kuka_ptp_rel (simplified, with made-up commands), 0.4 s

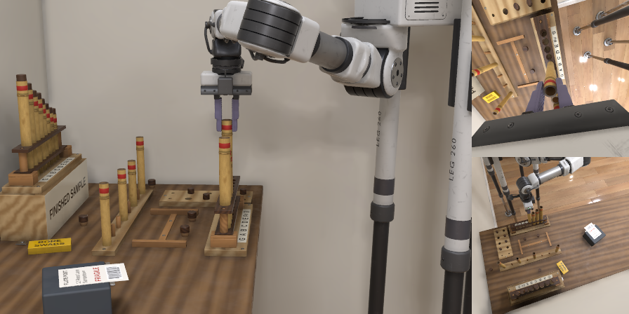R joints -39 106 79 137 71 85 11, 506 -172 1003, 0 -1 -100, -94 33 0, 23. Torso joints 655. Base. Camera 898 1299 1308, -26 -93 -24, -96 27 -1

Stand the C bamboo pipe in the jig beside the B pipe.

PTP_REL {A1 0.44, A2 -0.58, A3 2.03, A4 0.46, A5 1.88, A6 -1.02, A7 -0.48}
GRIP(20.1)
